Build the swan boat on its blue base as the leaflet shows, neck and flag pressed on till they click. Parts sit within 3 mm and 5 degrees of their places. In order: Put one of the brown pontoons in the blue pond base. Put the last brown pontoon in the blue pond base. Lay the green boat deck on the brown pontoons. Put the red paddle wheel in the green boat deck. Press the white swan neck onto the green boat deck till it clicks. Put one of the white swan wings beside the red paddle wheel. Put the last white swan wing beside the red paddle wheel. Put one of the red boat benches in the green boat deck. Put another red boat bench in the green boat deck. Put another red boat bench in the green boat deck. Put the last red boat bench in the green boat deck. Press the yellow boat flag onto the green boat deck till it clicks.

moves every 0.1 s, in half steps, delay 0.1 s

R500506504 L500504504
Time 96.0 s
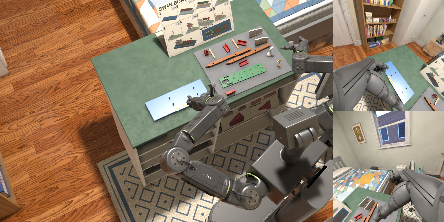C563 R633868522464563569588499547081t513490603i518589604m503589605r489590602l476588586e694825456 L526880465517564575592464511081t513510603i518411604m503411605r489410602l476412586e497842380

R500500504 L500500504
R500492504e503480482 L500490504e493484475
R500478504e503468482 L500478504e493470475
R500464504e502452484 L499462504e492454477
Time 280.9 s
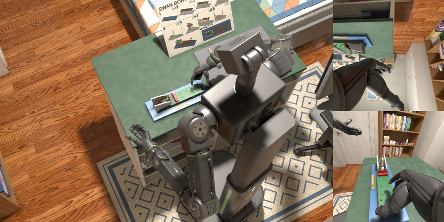C563 R533937513495582444400499508044t513500604i512578605m506536562r492534555l482533550e622873521 L447904432415472546487428432081t513510603i518411604m503410605r489410602l476412586e524874342

R606530519498452499500
R605534518498454499500
R606536519500454500500
R608538518501454498500
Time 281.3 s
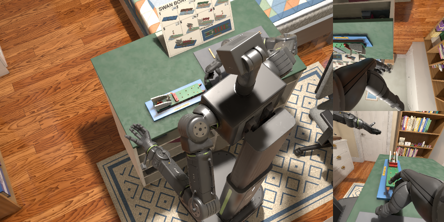C563 R551940517510582444402499482044t513500604i512578605m506536562r492534555l482533550e626871520 L447904432415472546487428432081t513510603i518411604m503410605r489410602l476412586e524874342

R604538516500454497500
R586540507500462497500
R562540500498474499500
R533532494
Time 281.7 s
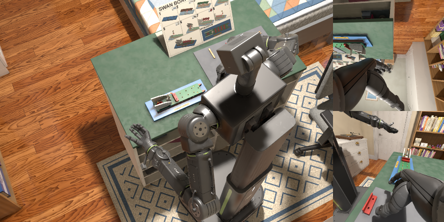C563 R567945519523582448408500460044t513500604i512578605m506536562r492534555l482533550e628870520 L447904432415472546487428432081t513510603i518411604m503410605r489410602l476412586e524874342

hold
hold
R501510498501498498500
R501510498
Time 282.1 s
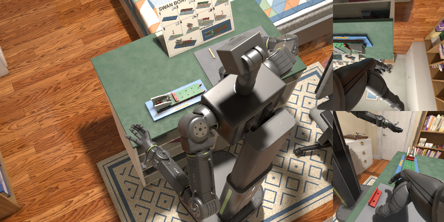C563 R570947519525582448410500456044t513500604i512578605m506536562r492534555l482533550e627871520 L447904432415472546487428432081t513510603i518411604m503410605r489410602l476412586e524874342

hold
hold
R503522492
R507536483
R511556471
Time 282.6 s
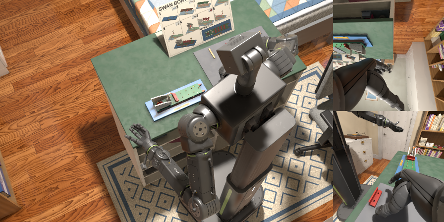C563 R570948519526582449410500456044t513500604i512578605m506536562r492534555l482533550e627871520 L447904432415472546487428432081t513510603i518411604m503410605r489410602l476412586e524874342

R517568463
R516564464e493520485
R514552470
R509534484
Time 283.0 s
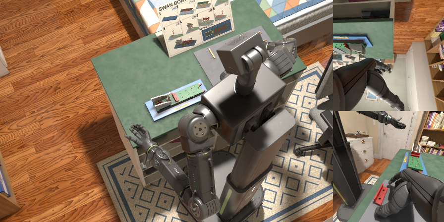C563 R572956514526582448410500456044t513500604i512578605m506536562r492534555l482533550e626875517 L447904432415472546487428432081t513510603i518411604m503410605r489410602l476412586e524874342

R504522491
hold
hold
R500510497500502500500
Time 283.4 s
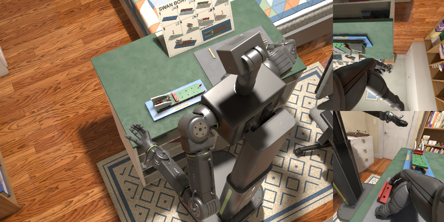C563 R573959512526582449410500456044t513500604i513578605m506536562r492534555l482533550e626876516 L447905432415472546487428432081t513510603i518411604m503410605r489410602l476412586e524874342

R500508497
R500508497499502502500
hold
hold
hold
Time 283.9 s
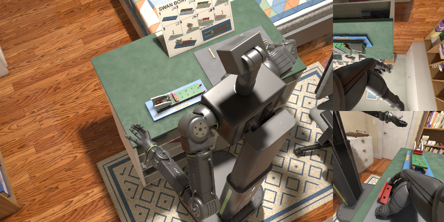C563 R573958512525582448410500456044t513500604i513578605m506536562r492534555l482533550e626876516 L447904432415472546487428432081t513510603i518411604m503410605r489410602l476412586e524874342

Rt500503500i500496500
Rt500505500i500494500
Rt500505500i500494500
Rt500504500i500494500
Rt500504500i500494500
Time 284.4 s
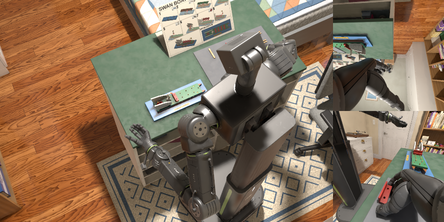C563 R573958512525582448410499457037t513504604i513572605m506536562r492534555l482533550e626876516 L447904432415472546487428432081t513510603i518411604m503410605r489410602l476412586e524874342

Rt500504500i500495500
Rt500504500i500495500
Rt500501500i500498500
Rt500506500i501493500m500500499r500500499l501500499
Rt500511500i501489499m500500497r500500497l501500498
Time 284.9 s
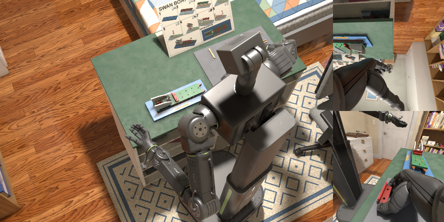C563 R573958512525582448410499457032t513507604i512567605m506536562r492534555l482533550e626876516 L447904432415472546487428432081t513510603i518411604m503410605r489410602l476412586e524874342

Rt500512499i501488498
Rt501514499i501487498m500500497l501500498
Rm500500497r500500498l500500498
Rr500500498
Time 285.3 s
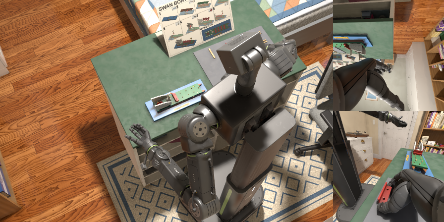C563 R573958512525582448410499457030t513508605i513566605m506536558r492533552l483533548e626876516 L447904432415472546487428432081t513510603i518411604m503410605r489410602l476412586e524874342

Rm500500497r500500498l500500498
hold
Rm500500497r500500498l500501498
R500498500
R501476498
R496446499500504500500m500501499r500501499l500501499
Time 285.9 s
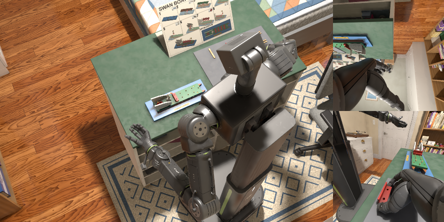C563 R573957512525582448410499456030t513508605i513565605m506536554r492533549l482534544e627875516 L447904432415472546487428432081t513510603i518411604m503410605r489410602l476412586e524874342

R487416498500510500500
R473410496500522500500
R456424493500534500500
R444448492500542500500t500514499r500501499l500500499
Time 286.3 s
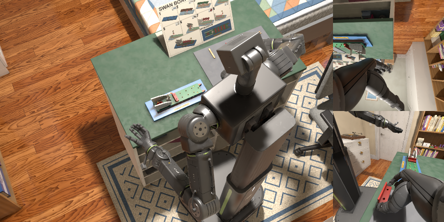C563 R570944512521582447407500463031t513508605i513565605m506537553r492534548l482535544e634868518 L447904432415472546487428432081t513510603i518411604m503410605r489410602l476412586e524874342

R437472492497546500500
R434488492499548502500
R434498492499550502500e506496499
R434502492500550500500
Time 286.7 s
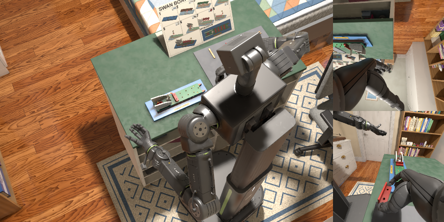C563 R559937510507582444401500487031t512508605i513566605m506537553r492535547l481535543e638865518 L447904432415472546487428432081t513510603i518411604m503410605r489410602l476412586e524874342

R434504492500550500500
R435506491500550500500
R434506492500550500500
R435506491502550501500
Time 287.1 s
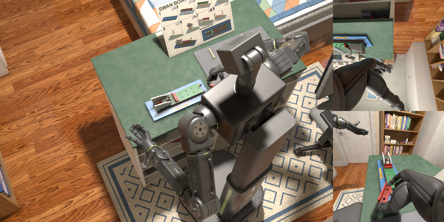C563 R548936509492582444401501515031t512508605i513566605m506537553r492535547l481535543e637865518 L447904432415472546487428432081t513510603i518411604m503410605r489410602l476412586e525875342

R433508491502550501500
R432508488500548503500
R430508487499548504500
R432510486500548503500
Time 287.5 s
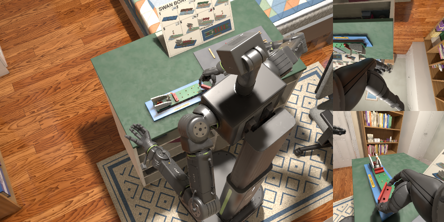C563 R537936508477582448409501541031t512508605i513566605m506537553r492535547l481535543e635867518 L447904432415472546487428432081t513510603i518411604m503410605r489410602l476412586e525875342

R434512490502550501500
R434516492502552501500
R436518494500554500500
R436520494500554500500
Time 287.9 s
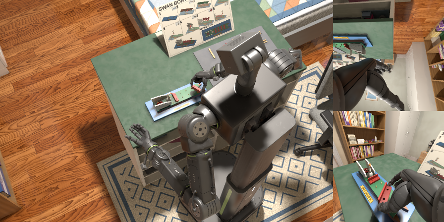C563 R525936506463582456423500564031t512508605i513566605m506537553r492535547l481535543e632880507 L447904432415472546487428432081t513510603i518411604m503410605r489410602l476412586e525875342

R436522494501552498500t502514499r499501500
R437530492501552498500
R437542492501552498500
R447554492501544498500
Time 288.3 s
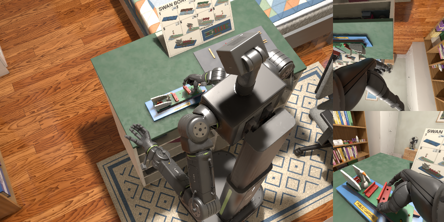C563 R514938505452581468444500583031t513508605i513566605m506537553r491536547l481535543e623894487 L447905432415472546487428432081t513510603i518411604m503410605r489410602l476412586e525875342

R466562493501528498500e442526427
R486556495501514498500
R498542499
hold
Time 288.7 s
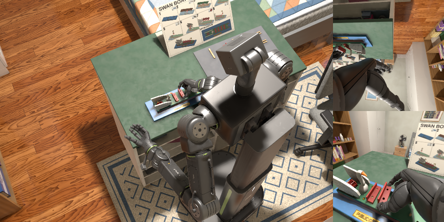C563 R508945505448582476458500591031t513508605i513566605m506537553r491536547l481535543e613900473 L447905432415472546487428432081t513510603i518411604m503410605r489410602l476412586e525875342

hold
hold
hold
hold
R499512502502500501500
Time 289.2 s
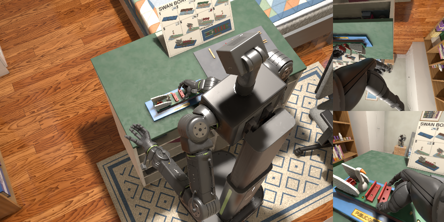C563 R508946505448582476458500591031t513508605i513566605m506537553r491536547l481535543e612900472 L447905432415472546487428432081t513510603i518411604m503410605r489410602l476412586e525874342

hold
R499516502
R499516502
R500518500
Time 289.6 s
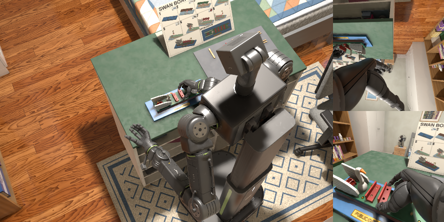C563 R508947505447582477458499591031t513508605i513566605m506537553r491536547l481535543e612900472 L447905432415472546487428432081t513510603i518411604m503410605r489410602l476412586e524874342

R500518500
R502520501t500514498
R502522501
R502522501
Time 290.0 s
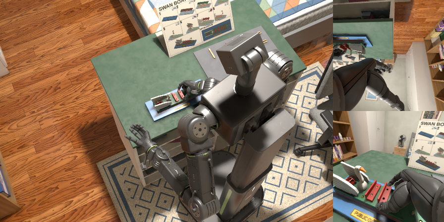C563 R507948505447582477458499591031t513508605i513566605m506537553r491536547l481535543e611901472 L447905432415472546487428432081t513510603i518411604m503410605r489410602l476412586e524874342

R503520500
hold
hold
hold
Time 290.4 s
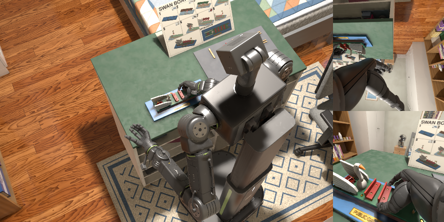C563 R508949505447582477458499591030t513508604i513566605m506537553r491536547l481535543e611901472 L447905432415472546487428432081t513510603i518411604m503410605r489410602l476412586e524874342

R500512500
Rt500510500i501490499
R502510501t500503500i500497500
Rt500499500i500501500
R502508501t500499500i500501500
R504506501t500498500i500502500
R514492505t500498500i500502500
R530476514503500500500t500495500i500507500m500500501r500499501l500500501
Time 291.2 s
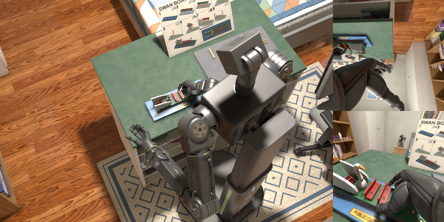C563 R508949505447582477458499591034t513506604i513568605m506537553r491536547l481535543e611901472 L447905432415472546487428432081t513510603i518411604m503410605r489410602l476412586e524874342

R554466534506508499500i500508500m500499505r500499504
R577464555512518501500m500499506r500499503l501498504
R592476571516528502500m500499506r500499506l501499503
R598486580520532502500t499500500m500500505l501499504e551486463
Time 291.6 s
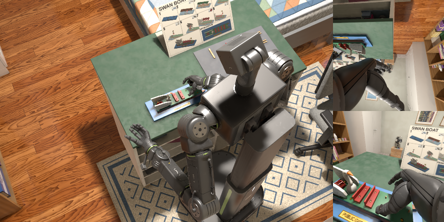C563 R517942511446583483463496593042t513501604i512576605m506536558r491535551l482534545e618899472 L447905432415472546487428432081t513510603i518411604m503410605r489410602l476412586e524874342

R600496584522536501500l500500503e541488456
R602502585523536499500t500501500r500500502l500499503
R601504586523538499500l500500501
R602504588524538497500l501500501
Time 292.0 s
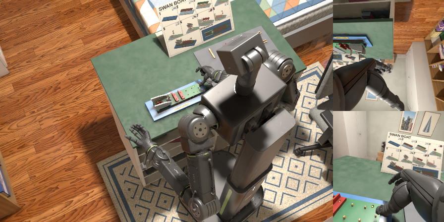C563 R533939525444583503482484597042t512502604i512576605m506536562r491534555l482533549e626897466 L447904432415472546487428432081t513510603i518411604m503410605r489410602l476412586e525875342

R601504586524538497500
R603506586523536495500
R601508586517534493500e493500478
R602510588510530493500e504498505
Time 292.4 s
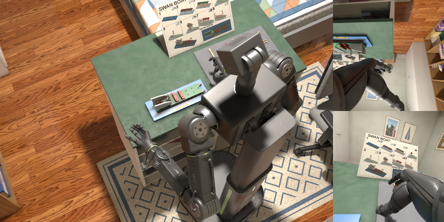C563 R549938540448582524501472596042t513502604i512576605m506536562r491534556l482533550e626896459 L447904432415472546487428432081t513510603i518411604m503410605r489410602l476412586e525875342

R600510591503526492500e522492535
R600510594496522492500e539486559
R600512594486518492500
R600512594480514493500
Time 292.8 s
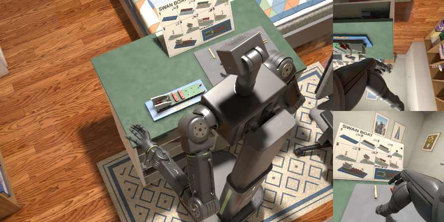C563 R565938555456584532513471595042t513502604i512576605m506536562r491534556l482533550e629895462 L447904432415472546487428432081t513510603i518411604m503410605r489410602l476412586e524874342

R600514594477514494500
R600514594476512493500
R600512594475512494500
R600512594475512494500e545436603
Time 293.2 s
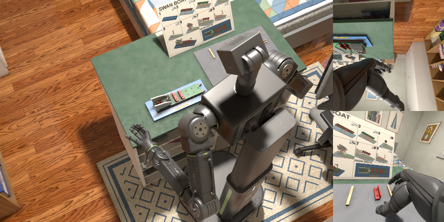C563 R582939571461589524519483597042t513502604i512576605m506536562r491534556l482533550e639889478 L447904432416472546487428432081t513510603i518411604m503410605r489410602l476412586e524874342

R599514592475514497500e533434602
R595516590477514498500
R573522574481512499500
R549526552487508498500
